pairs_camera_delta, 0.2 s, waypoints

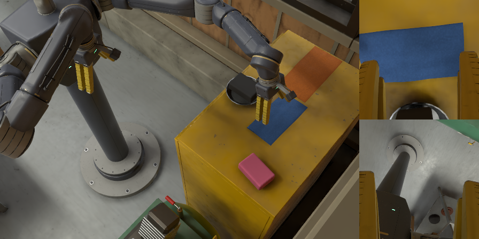R -262 -147 1213, 7 50 87, -43 80 -42, 110. L 340 -33 1345, 28 65 70, -71 63 -30, 103. Camera 1237, -7 -50 -87

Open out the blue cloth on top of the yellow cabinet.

R: position x=+0 y=+0 z=+0 | L: position x=+13 y=+35 z=+31 rotation rx=+0.0 ry=-0.1 rz=+0.0 grip=-1
